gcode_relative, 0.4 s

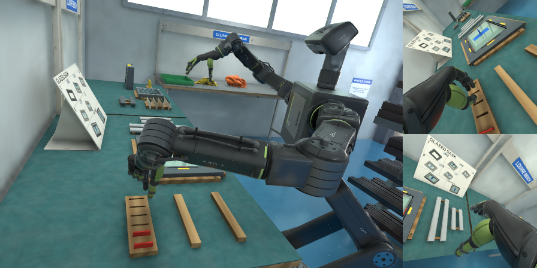R 497 -304 294, 17 0 -99, 99 0 17, 96, tips 15 -12 123, 21 106 124, 4 106 125, -13 107 122, -28 104 102. L 514 398 86, 3 -8 -100, -42 91 -8, 14, tips 15 -32 124, 24 -61 125, 7 -61 125, -10 -40 66, -21 -40 59. Base. Camera 378 952 454, 5 -94 -34, -98 -10 14

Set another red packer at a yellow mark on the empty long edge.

T1 G91 G1 X0.0 Y0.3 Z0.1
T2 G91 G1 X-8.3 Y72.3 Z-34.6 A-0.1 B-0.2 C-0.5 S14.7
